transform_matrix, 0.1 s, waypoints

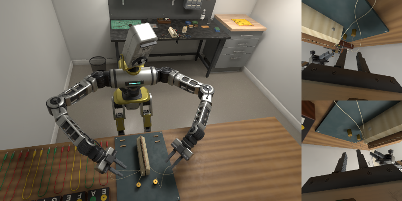R 596 -127 986, 42 70 -58, -86 52 0, 30. L 599 116 980, 40 -72 -56, 87 48 0, 30. Base. Camera 915 -106 1808, -67 19 -72, 20 98 7
right matrix: -0.301 -0.857 0.419 0.596 -0.499 0.516 0.696 -0.127 -0.813 0.001 -0.583 0.986; gripper: 0.030
left matrix: -0.269 0.875 0.402 0.599 0.495 0.484 -0.721 0.116 -0.826 0.005 -0.564 0.980; gripper: 0.030
base: 0.000 0.000 0.000

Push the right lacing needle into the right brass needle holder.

right matrix: -0.299 -0.858 0.417 0.594 -0.507 0.514 0.693 -0.131 -0.809 -0.004 -0.588 0.992
left matrix: -0.274 0.876 0.397 0.598 0.504 0.483 -0.716 0.120 -0.819 0.004 -0.574 0.987
